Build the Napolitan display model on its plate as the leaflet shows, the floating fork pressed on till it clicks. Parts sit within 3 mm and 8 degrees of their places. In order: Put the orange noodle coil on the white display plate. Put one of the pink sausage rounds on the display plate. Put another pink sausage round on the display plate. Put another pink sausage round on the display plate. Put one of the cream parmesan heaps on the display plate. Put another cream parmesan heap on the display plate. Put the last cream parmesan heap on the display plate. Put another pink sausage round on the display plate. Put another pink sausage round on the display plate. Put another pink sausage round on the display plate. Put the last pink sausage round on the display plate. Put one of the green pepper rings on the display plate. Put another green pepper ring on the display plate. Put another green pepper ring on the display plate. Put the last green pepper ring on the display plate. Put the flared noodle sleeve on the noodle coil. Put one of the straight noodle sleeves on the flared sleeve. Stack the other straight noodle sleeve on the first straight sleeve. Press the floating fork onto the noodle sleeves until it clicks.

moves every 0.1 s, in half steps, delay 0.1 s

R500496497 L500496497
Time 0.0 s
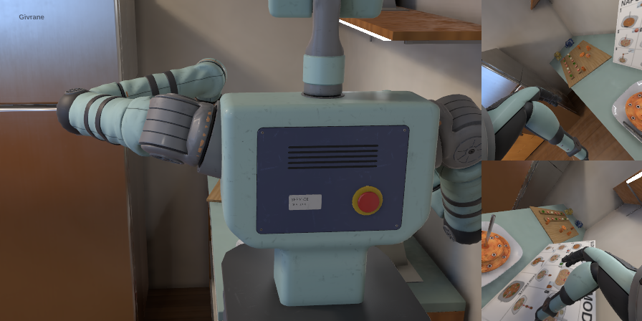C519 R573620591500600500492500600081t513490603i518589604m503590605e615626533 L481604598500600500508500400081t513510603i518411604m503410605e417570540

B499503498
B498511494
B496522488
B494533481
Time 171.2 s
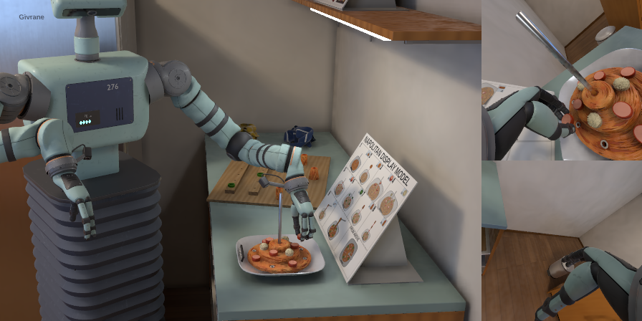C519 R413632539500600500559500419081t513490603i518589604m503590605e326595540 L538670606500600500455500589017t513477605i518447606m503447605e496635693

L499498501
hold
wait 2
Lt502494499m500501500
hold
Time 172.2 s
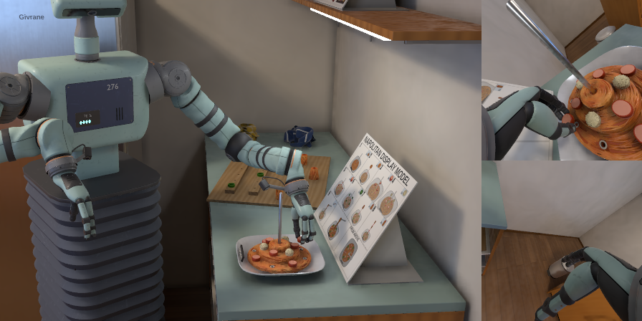C519 R413632539500600500559500419081t513490603i518589604m503590605e326595540 L538671606499600499455500589017t514476605i518447606m503447605e496636693

L499512501
L499510501
L499508501
hold
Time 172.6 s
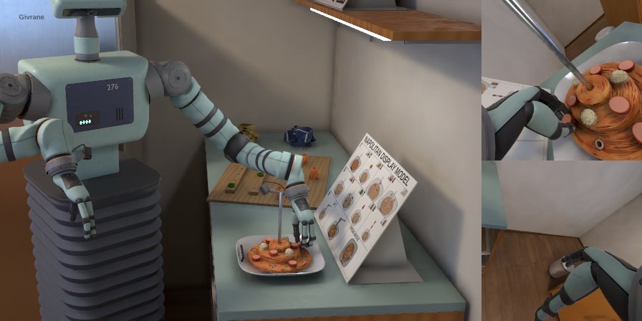C519 R413632539500600500559500419081t513490603i518589604m503590605e326595540 L538675606499600499455501589017t514476605i518447606m503447605e495637692

hold
hold
hold
L499504501
L499508501t500496499i500503499
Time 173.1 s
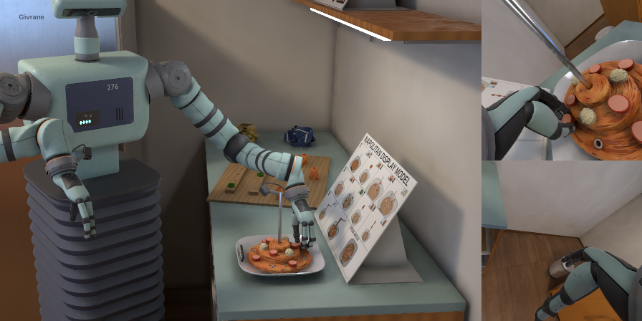C519 R413632539500600500559500419081t513490603i518589604m503590605e326595540 L538676606499600499455500589017t514476605i518447606m503447605e494637692

Lt500499500i500501500m500501500
Lt500501500i500499500m500499500
Lt500501500i500499500m500498500
Lt500502500i500498500m500497500
Lt500503500i500497500m500497500
Lt500505500i500493500m500494500
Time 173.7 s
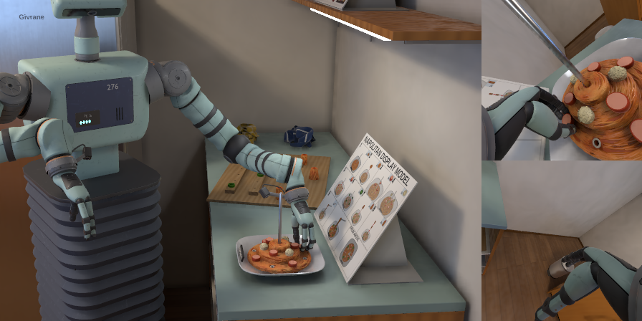C519 R413632539500600500559500419081t513490603i518589604m503590605e326595540 L538677606499600499455500589020t513478605i518445606m503446606e494637692

Lt500503499i500495499
hold
Li499500499m500499499
Lt499499500
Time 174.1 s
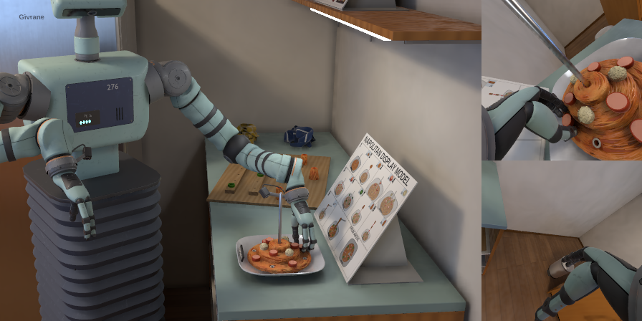C519 R413632539500600500559500419081t513490603i518589604m503590605e326595540 L538677606499600499455500589029t513482604i518440605m503440606e494637692

hold
L499494501
L497480503m500500501
L495464509
L486446530
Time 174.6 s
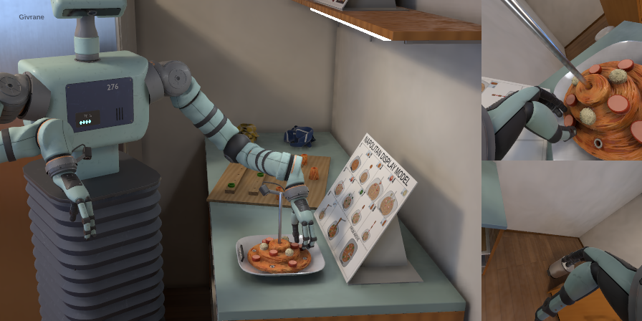C519 R413632539500600500559500419081t513490603i518589604m503590605e326595540 L537674607499600499455501589028t513481605i517440605m503440605e494637693

L474436552501498501500e499486551
L468440574501496501500e490484570
L466450591500496500500t500501500e482480587
L469466599e471478593
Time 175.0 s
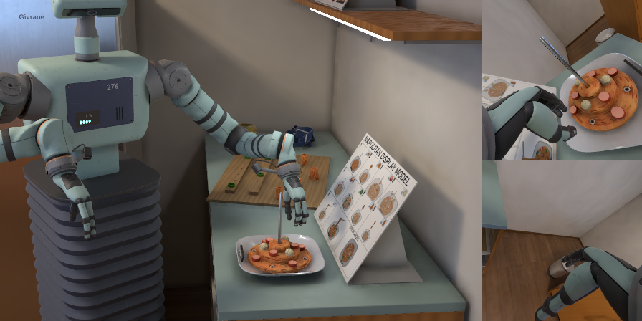C519 R413632539500600500559500419081t513490603i518589604m503590605e326595540 L532662620499600499453501588028t513481605i517440605m503440606e494634704

L475482604501498501500e460476594
L479494608501496501500e450474593
L482500608501496501500m500499500e441476587
L483502610501496501500e433476579
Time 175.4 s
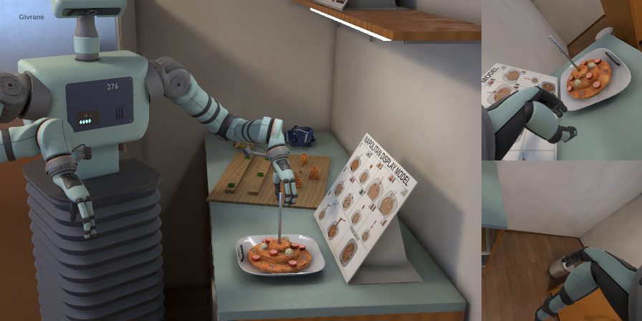C519 R413632539500600500559500419081t513490603i518589604m503590605e326595540 L527659643499600499451501587029t512482605i517440605m503440606e485629725

L483506610i500499500
L485508611501496499500
L485506611501496499500t500501500
L485506608501496501500e424472547
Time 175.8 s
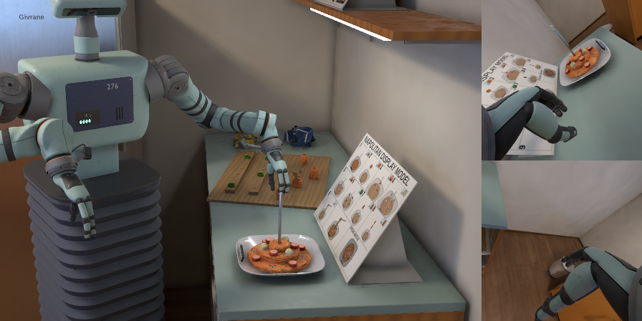C519 R413632539500600500559500419081t513490603i518589604m503590605e326595540 L524660667499600499448501586030t512482605i517439605m503439606e469623742

L485506608501496501500e422476537
L483506610501496499500
L485508608501496499500m500499500
L485506608501496501500
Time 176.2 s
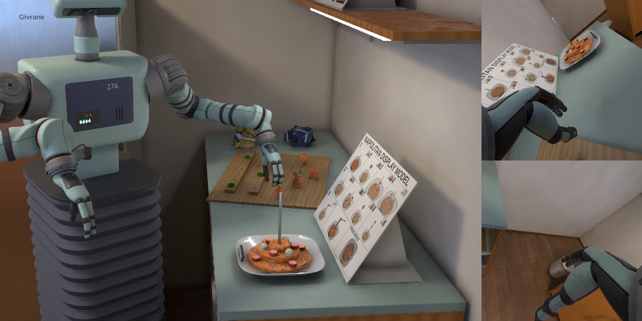C519 R413632539500600500559500419081t513490603i518589604m503590605e327595540 L521662691500600499446501584031t512482605i517439605m503439606e451617751

L485506608501496501500t500501500i500499500e444478514
L485506608501496499500e449488505
L486506607501496499500e455492502
L486506607503496500500e466508493
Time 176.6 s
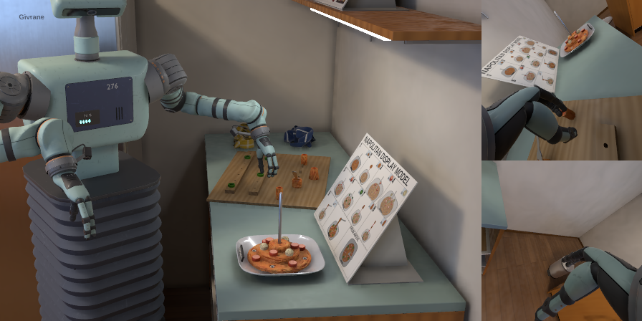C519 R413632539500600500559500419081t513490603i518589604m503590605e327595540 L517664718500600499443501582032t512483605i517438605m503438606e436611754

L486508607501496501500m500499500e473512491
L485510603501496501500
L487512597503496500500
L489514583
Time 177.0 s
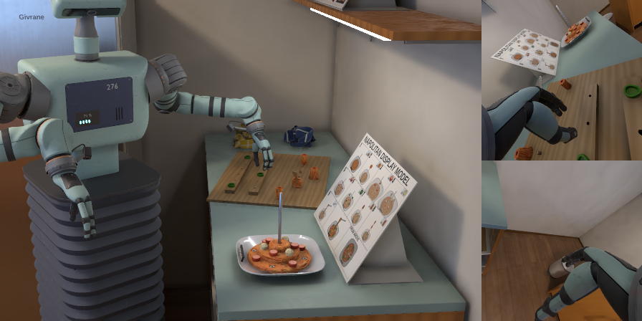C519 R413632539500600500559500419081t513490603i518589604m503590605e327595540 L515666739500600499441501581033t512483605i517438605m503437606e432613753

L491516563
L495516538501498501500
L497514521
hold
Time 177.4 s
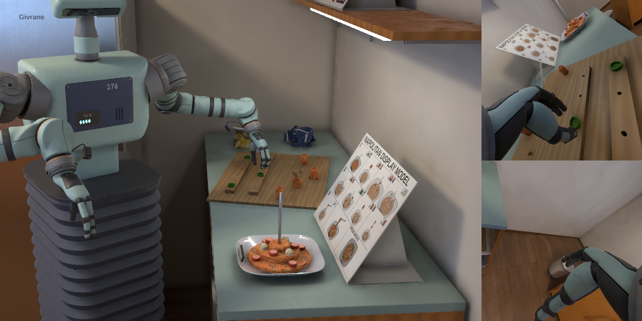C519 R413632539500600500559500419081t513490603i518589604m503590605e327595540 L513671751500600499440500580033t512483605i517438605m503437606e433613753

L500500500
hold
hold
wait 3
L503506494
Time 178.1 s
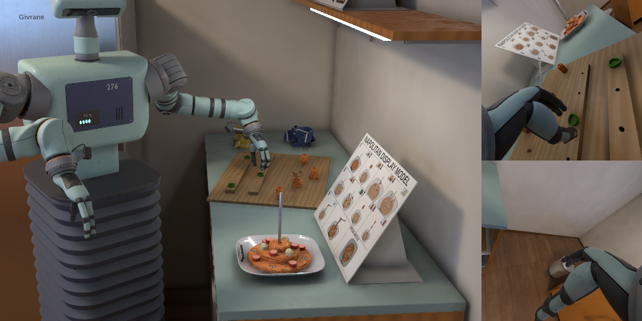C519 R413632539500600500559500419081t513490603i518589604m503590605e327595540 L513671752500600500440500580033t512483605i517438605m503437606e433613753

L505516491m500501499
L507522493
L505522494t500499500m500501500
L501516496t501495499i500502500m500501500
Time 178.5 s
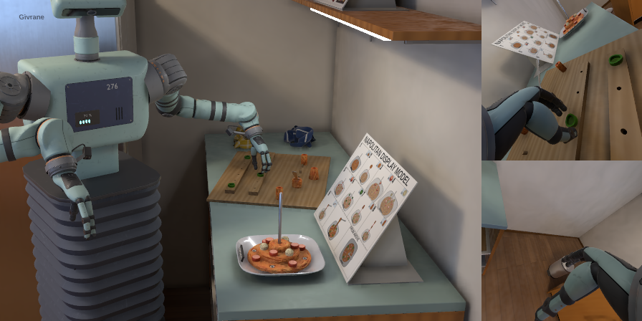C519 R413632539500600500559500419081t513490603i518589604m503590605e327595540 L514675750500600500440500580032t512483605i517438605m503438605e435616752

L499510499t500499500i500501500
L499504499t501496500i500502500
Lt500501500i501500500
Lt500499500i500502500m500502500
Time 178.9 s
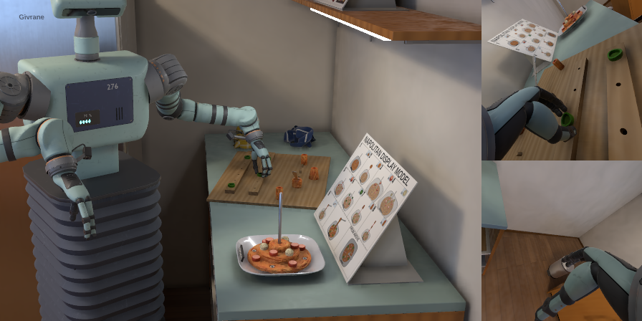C519 R413632539500600500559500419081t513490603i518589604m503590605e327595540 L514678750500600500440500580028t513480604i517440605m503439605e435617751

Lt500496500i500504500m500505500
Lt500496500
Lt500496500i500504500m500505500
Lt500496500i500505500m500505500
Lm500505500
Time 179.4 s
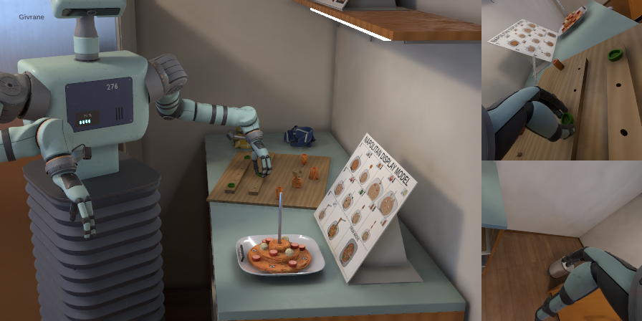C519 R413632539500600500559500419081t513490603i518589604m503590605e327595540 L514678750500600500440500580021t513477604i518443605m503444605e435617751

Lt500501500i500505500m500499500
Lt500498499i500501499m500501499
L499498501t500494498i500502499
L499488501m500502499
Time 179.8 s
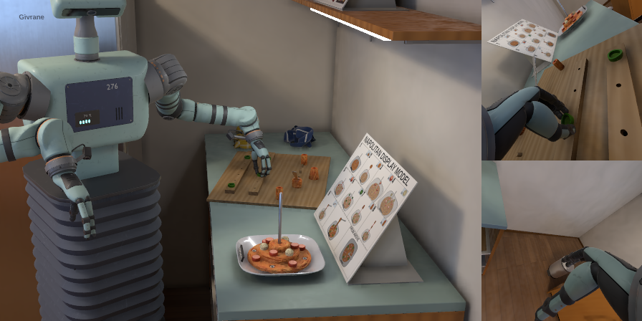C519 R413632539500600500559500419081t513490603i518589604m503590605e327595540 L514678750500600500440500580020t513478605i518445605m503445605e435617751

L501476499t500495499m500502500
L505462486
L509454467
L516458438
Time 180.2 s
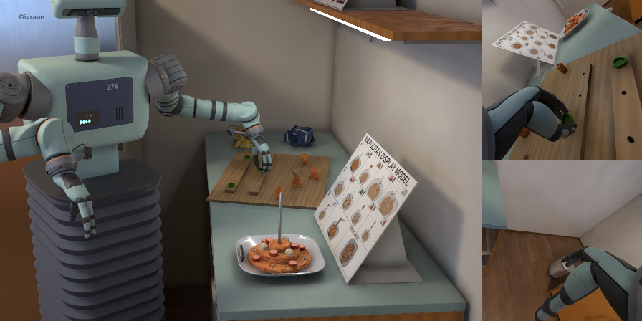C519 R413632539500600500559500419081t513490603i518589604m503590605e327595540 L515672748500600500440500580019t513476604i518445605m503445605e435615752

L525466411500498500500e507500501
L528476398
L531482395
L531486395499498499500
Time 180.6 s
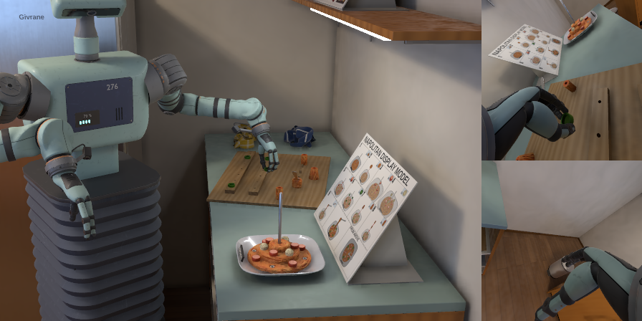C519 R413632539500600500559500419081t513490603i518589604m503590605e327595540 L521666728500600501439499579019t513476604i518445605m503445606e436614753

L530490397
L525490396m500503499e548522487
L524490394e552526482
L521490394499498499500e554524479
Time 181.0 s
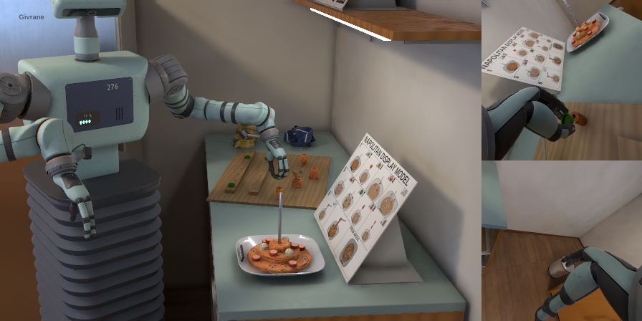C519 R413632539500600500559500419081t513490603i518589604m503590605e327595540 L527664704500600501438499579018t513476604i518445605m503445606e446616752

L515490395499496499500e556524475
L507490395e554526471
L500490394499496501500e555530464
L494488391499496501500e555532458
